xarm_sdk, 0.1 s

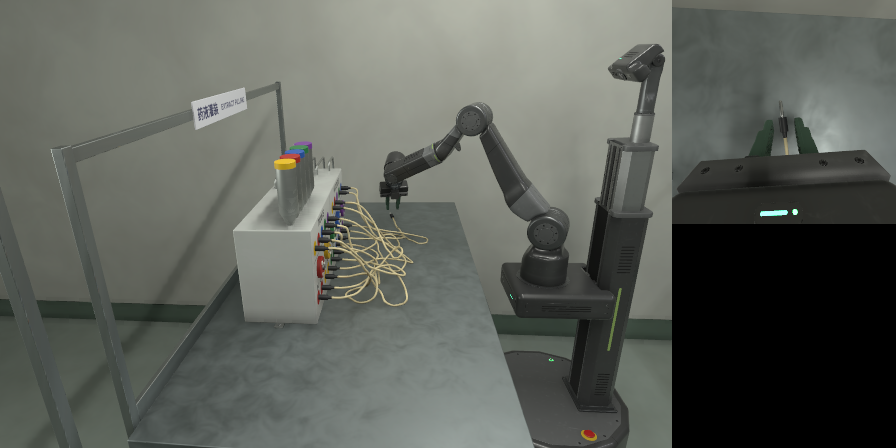R 570 -372 53, 5 -40 -91, -99 -14 1, 30. Base. Camera 566 1484 686, 12 -93 -36, -99 -11 -5
arm.set_servo_cartesian([569.9, -372.4, 53.1, 179.4, -23.9, -81.6])
arm.set_gripper_position(229)
base.move(0.0, 0.0, 0.0)

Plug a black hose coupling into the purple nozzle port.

arm.set_servo_cartesian([571.0, -369.0, 33.2, 179.7, -33.0, -79.4])
base.move(-0.2, 0.0, 0.0)
